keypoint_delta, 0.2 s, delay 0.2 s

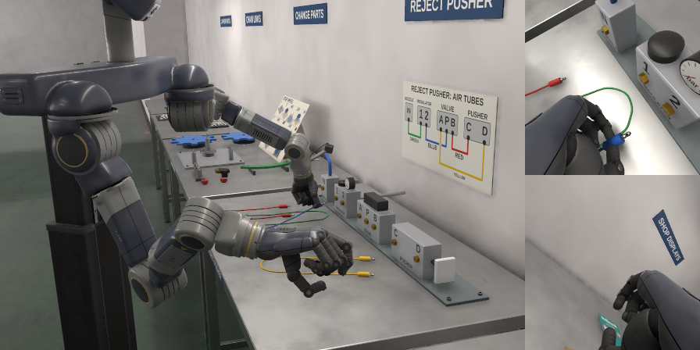R 100 402 838, 57 79 -22, 81 -59 2, 14, tips 17 26 106, 17 67 107, 6 44 75, -10 40 66, -22 39 59. L 154 588 1777, 32 91 -27, 15 -33 -93, 0, tips 17 -36 105, 19 -57 108, 6 -45 63, -10 -42 56, -22 -42 51. Base. Camera 631, -1 25 97, 100 4 0

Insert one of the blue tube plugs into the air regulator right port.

R501500500t500500499i500500500m500500500r500500500l500500500 L545496511461506490457507489t503477485i505523481m500500500r500500500l501501501
